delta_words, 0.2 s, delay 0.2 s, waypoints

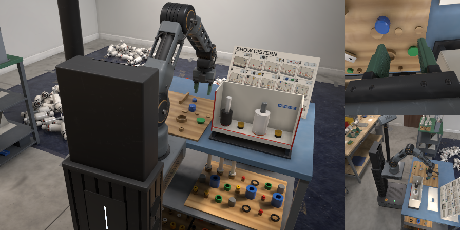R 162 575 1285, 1 100 -1, 95 -1 -30, 50. Base. Camera 701, 2 48 88, 100 -3 0

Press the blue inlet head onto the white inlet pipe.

R left 41 down 58 away 22 tipaway 0 B500500500
